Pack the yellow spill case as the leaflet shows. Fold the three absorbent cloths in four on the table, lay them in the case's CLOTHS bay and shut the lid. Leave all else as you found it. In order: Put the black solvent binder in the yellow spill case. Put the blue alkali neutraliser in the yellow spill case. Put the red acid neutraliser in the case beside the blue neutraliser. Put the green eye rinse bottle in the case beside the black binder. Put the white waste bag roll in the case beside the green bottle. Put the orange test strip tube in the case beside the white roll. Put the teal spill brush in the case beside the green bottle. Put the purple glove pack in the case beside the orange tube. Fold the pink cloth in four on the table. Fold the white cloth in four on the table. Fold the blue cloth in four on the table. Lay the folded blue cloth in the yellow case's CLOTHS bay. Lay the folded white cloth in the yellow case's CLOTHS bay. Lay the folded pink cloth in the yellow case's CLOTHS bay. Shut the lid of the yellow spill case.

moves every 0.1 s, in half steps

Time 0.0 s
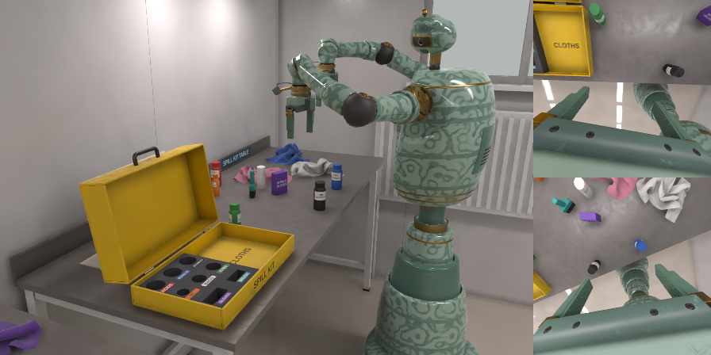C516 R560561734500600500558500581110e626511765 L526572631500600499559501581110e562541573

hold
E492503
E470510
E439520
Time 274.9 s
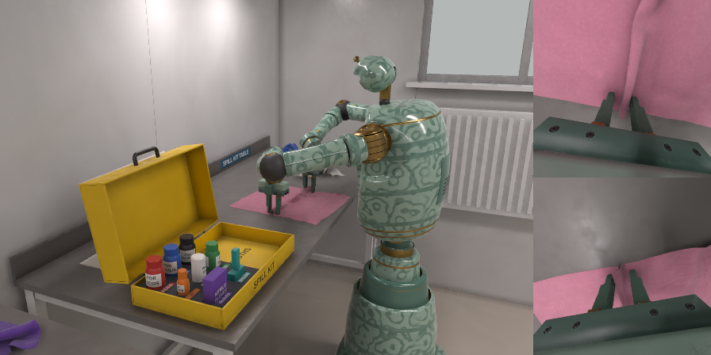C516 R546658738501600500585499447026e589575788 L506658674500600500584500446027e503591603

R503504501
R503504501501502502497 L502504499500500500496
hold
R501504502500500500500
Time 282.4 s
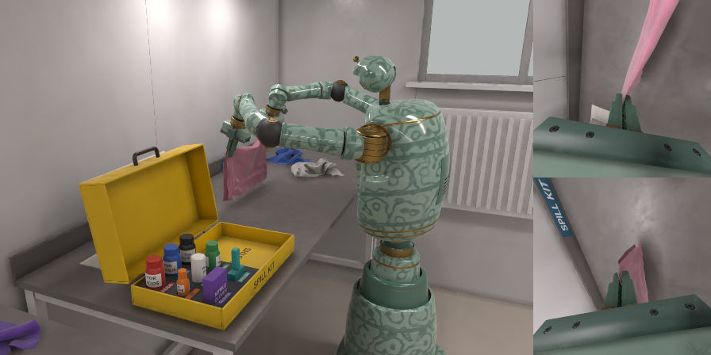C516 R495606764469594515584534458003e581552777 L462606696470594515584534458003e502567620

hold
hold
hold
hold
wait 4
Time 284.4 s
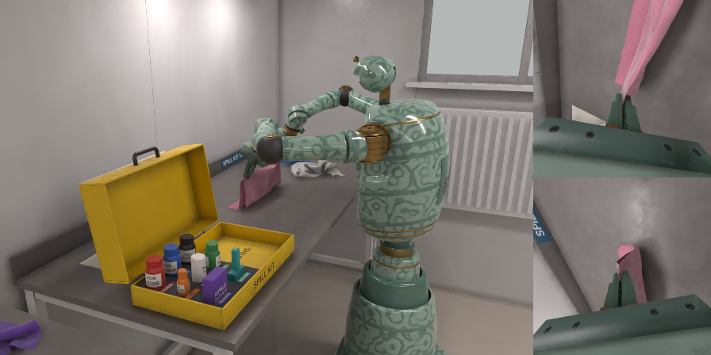C516 R513626755464591518582541460003e590558786 L480626688463591518582541460003e501577605

R536536482503500505500 L535536481503500505500
R536534482503500505500 L536536482503500505500
R536534482503500505500 L534534483503500505500
R536536482504500507500 L536534482503500505500
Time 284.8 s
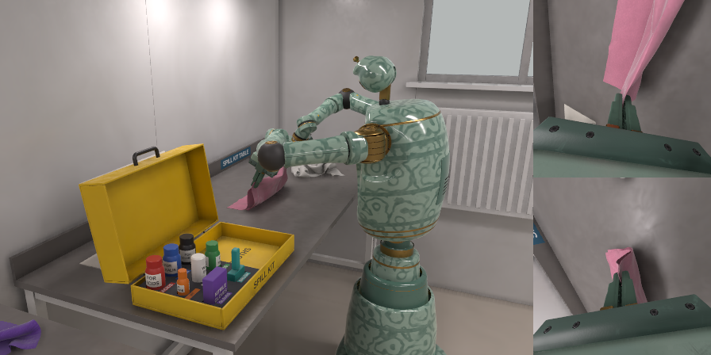C516 R521634751460589520580545461003e592562788 L488634684460589520580545461003e502581601

R536534482504500507500 L536534482503500505500
R538536482503500505500 L536536482504500507500
R536534482503500505500 L536536482502500508500
R534534483503500505500 L536536482501500506500
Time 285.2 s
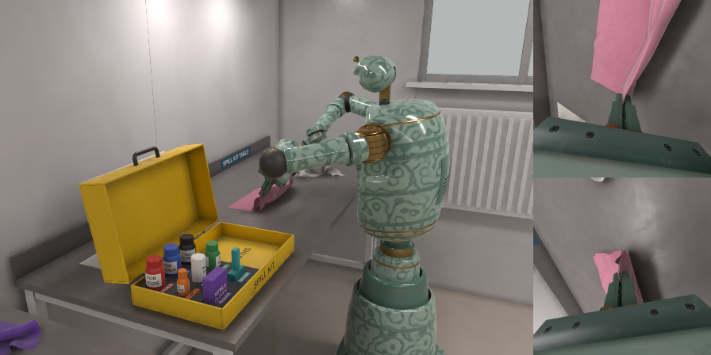C516 R529642748456587522578549462003e593566789 L495642680455587522578550462003e503586598

R536534482503500505500e495514498 L536534482503500505500
R538534482503500505500e491514495 L536532482503500505500
R540532481 L539534479
R540530481501500502500e488508493 L540532481501500502500
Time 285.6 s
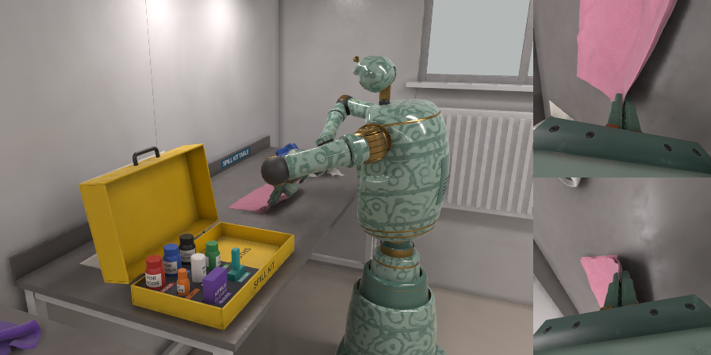C516 R537649744453585523576552462003e591570789 L503649676453585524577553463003e505591596

R535526481e472476478 L536524482
R531522482e456446459 L531520485
R524514486e454438451 L522516487
R519510493e462446454 L518510491
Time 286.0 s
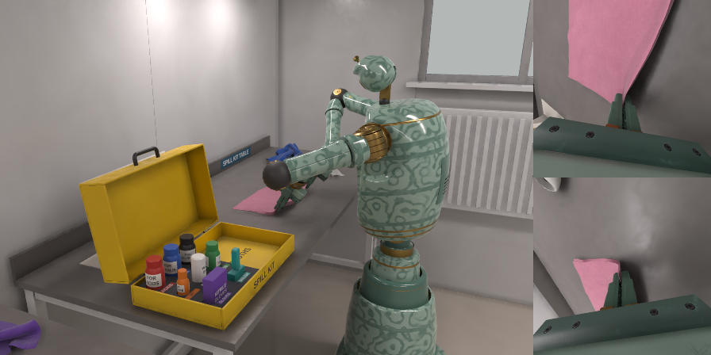C516 R543653740453585523576553462003e584561782 L509654673453585524576553463003e506595595

Re480470472 L509504496
hold
hold
hold
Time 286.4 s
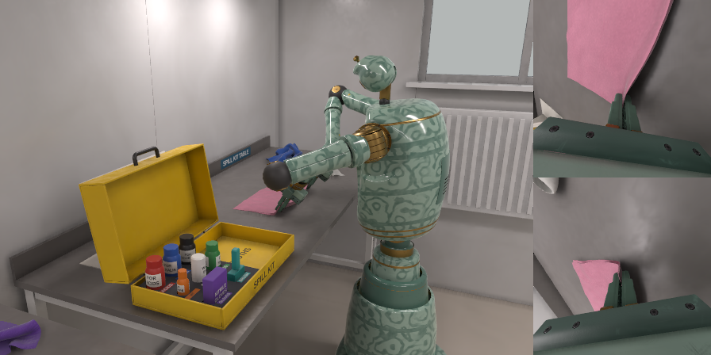C516 R543654740453585523576552462003e581557778 L510654673453585524577553463003e506595595

R507494496498500496519 L507494496496500497519
R513486494496500491522 L514486493494502492522
R516478492494500487500 L519476493493502490500
R516472492492500484504 L518470491495500489504
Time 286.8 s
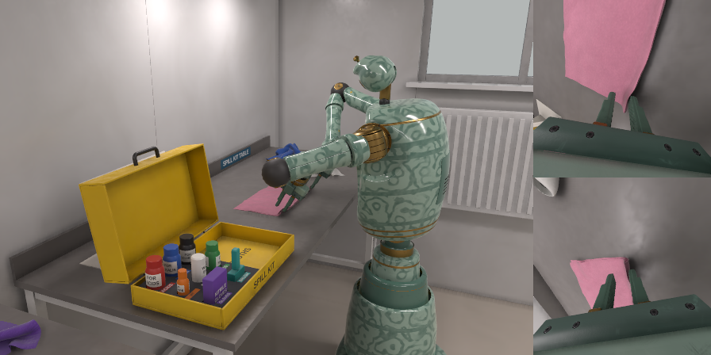C516 R546651739459589520580545460029e583554779 L513650671458588521579547460029e505593595

R516468492491500482500 L518466491495498489500
R514466493490500480504 L519466493494498487504
R507468496493494481500e531486518 L517468498496496487500
R496472500494488483506e527500518 L514472502497490486505
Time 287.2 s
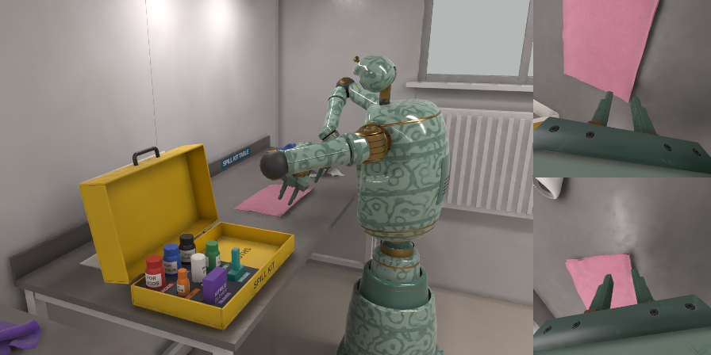C516 R548644738472595514586532461039e589549782 L516644670466593517584538461038e504587596

R486478503496482482500e516498510 L510478506497482486500
R478480504497478484505e507492501 L506478513497476486506
R471482505497476486500e499488494 L505482515499476485500
R470480508497476486505 L503482516499476485505
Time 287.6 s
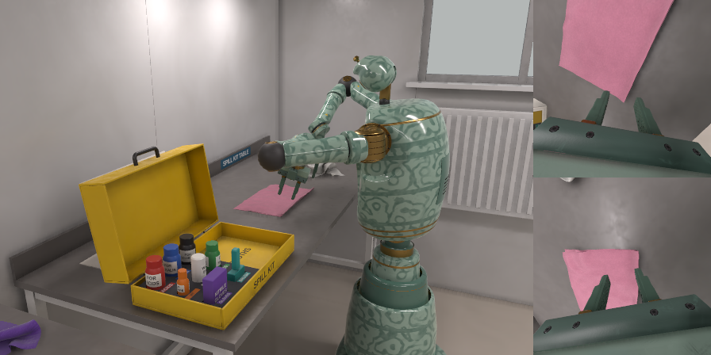C516 R543640739482598507595520475049e591547783 L518639673474596510593528475049e502581601

R472482507497476486500 L504484513499476485500
R472482507497476486506 L507482514499476485505
R472482507497474486500 L505480515499476485500
R472482507497474486503 L505482515499476485504
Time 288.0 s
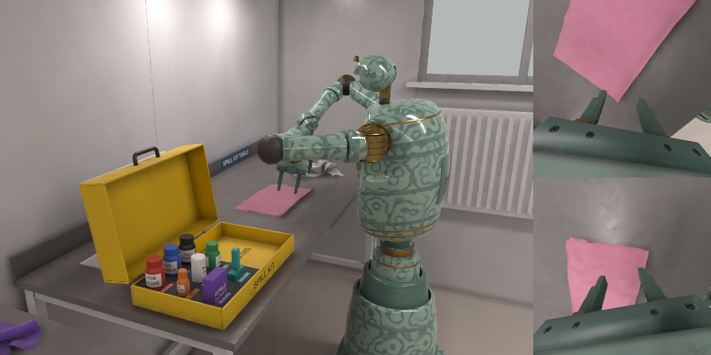C516 R536636741492600503599509493058e589546781 L518636676484599505598516493058e502577605

R477484507496478487500 L504484513500480487500
R480486505497482490500 L503486512501484488500
R486490503498486492500 L504490509501486493500
R490492503499490494500 L504492505500490496500
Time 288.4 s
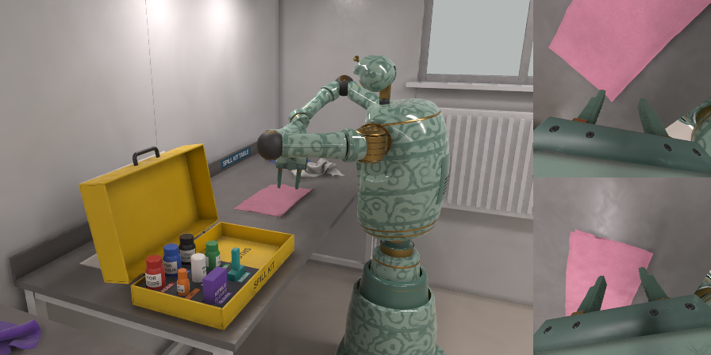C516 R532633742499600500600501505058e587546778 L519633678491599504599509505058e501574607

hold
R498498501500498500503 L501498502499498498503
L500500500500500500500
hold
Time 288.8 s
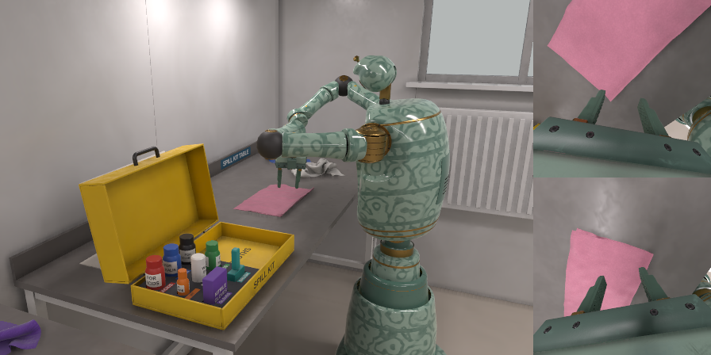C516 R532633742500600500600500507058e586546778 L519633679492600503599508506058e501573608

R502498499
L502498499500500500503
hold
hold
L500500500
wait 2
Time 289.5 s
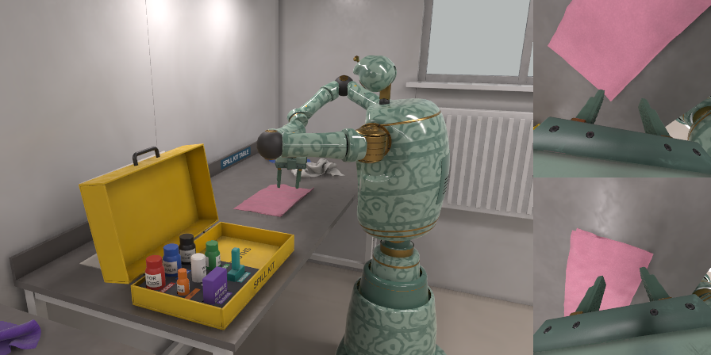C516 R532633742500600500600500507061e586546778 L519633678492600504599508506061e501574608

R488502499500494500500 L504500503500494500500
R477504498500488500503 L504502507499486498503
R466506499500480500500 L503506512500480496500
R457506499501476502503 L506506513500476496503
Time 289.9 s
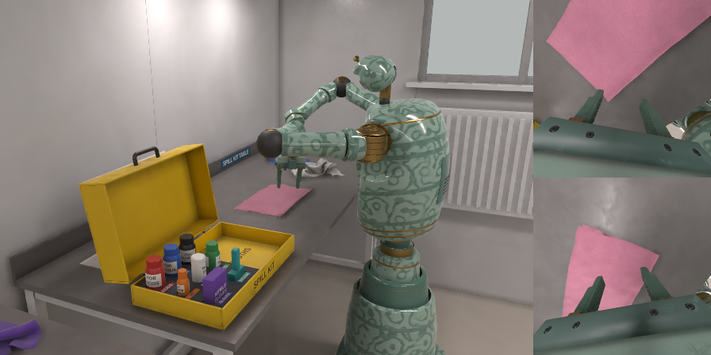C516 R527634742500600500599500515064e583548776 L520634680493600503599507515064e501573610

R452506497501472502500 L509506513500472496500
R449508496500470500503 L507506514501470497503
R447506497500470500500 L507508514500470496500
R447506497501472502503 L508508516500470496500
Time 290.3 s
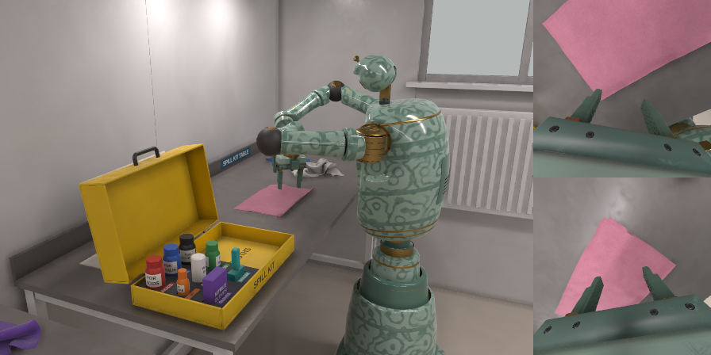C516 R516636741501600500593500536070e576552771 L521636683496600501593504537070e501572614

R448508499501472502500 L508508516500470496500
R450508498501470502500 L508506516500470496505
R450510493501470502500 L508508516500470496500
R453510490501470502505 L508510521501472497503e500508522
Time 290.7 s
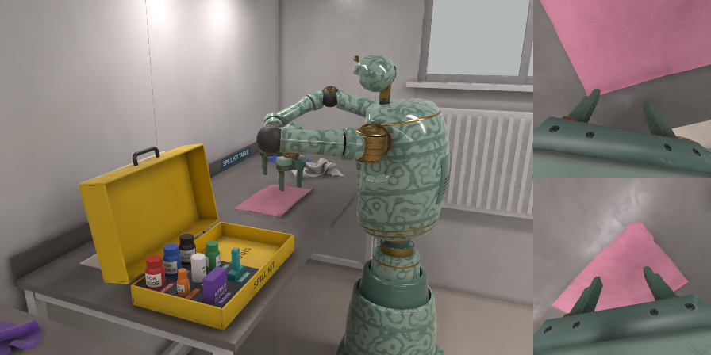C516 R505638741500600500583500556073e569557763 L523638687499600500582501557075e501572619

R461514479501470502500 L509514527501472497500
R466518472501470502503 L510518535500470500500
R472520465501470502500 L510520539500470500500
R476524460500470500500 L513522540500470500505
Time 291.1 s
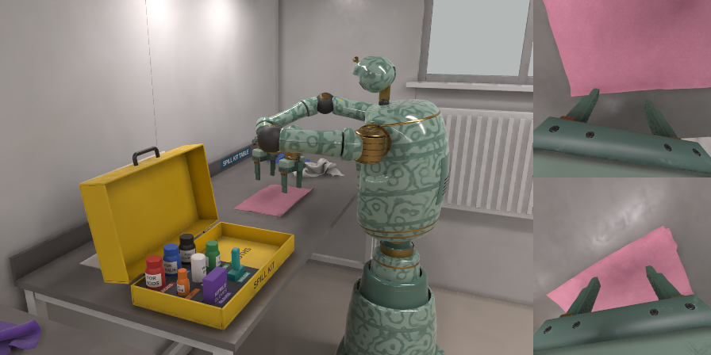C516 R497642735500600500568500573081e563563755 L525641694500600500568500574078e502573627

R475524459500470500500 L511524541500470500500
R474524460501472502504 L511524541503470501500
R478526464501474502500 L511526537503472501500
R483530470501476502500 L510530529501476502500
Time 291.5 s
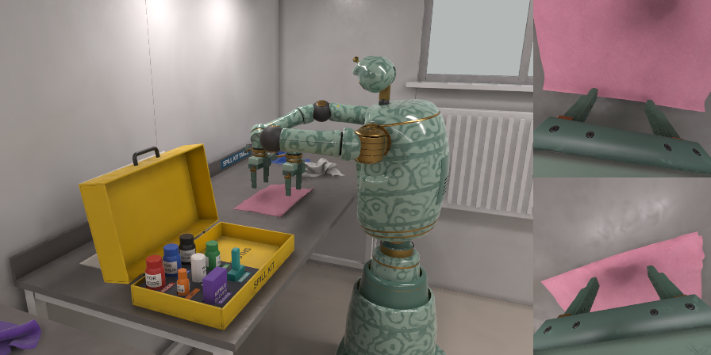C516 R491647727500600500551500586085e558570746 L527647703500600500550500587083e504575636

R489538481 L505536520500486500500
R494540492500496500500 L503538510502496499503
R499534498 L501532502
R501524497 L502522499
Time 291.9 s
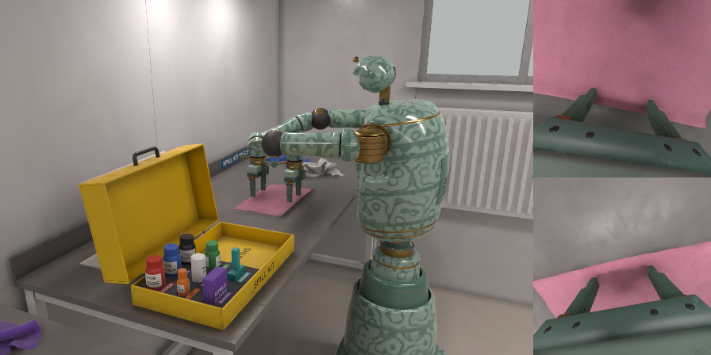C516 R490655724500600500545500589085e556577741 L528655705500600500544500590086e505580639

L502512499
R500502500
L500498500500500500497
R502500499 L500498500
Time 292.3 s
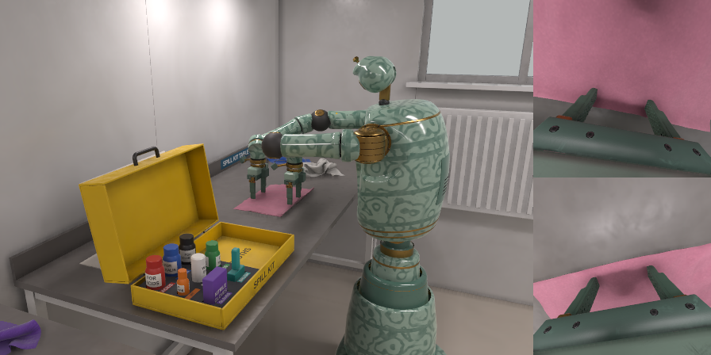C516 R490657724500600500545500589085e556578741 L528657705500600500544500590083e505582639

hold
hold
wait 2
R502502499 L502502499500500500503
R502504499 L502504499
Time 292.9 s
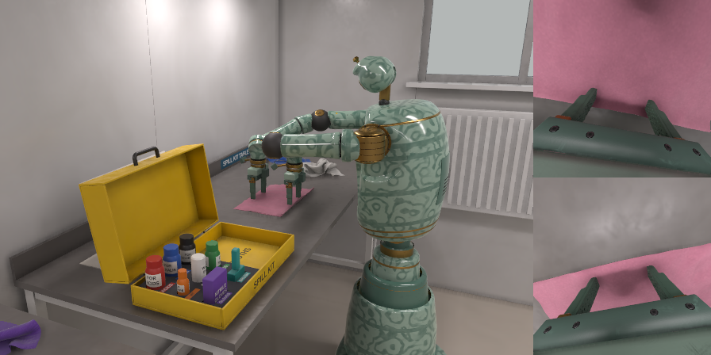C516 R490657724500600500545500589085e556578741 L528657705500600500544500590086e505582639

R500504500 L500504500500500500497
R500504500 L500504500
R502504499 L502504499
R502504499 L502504499
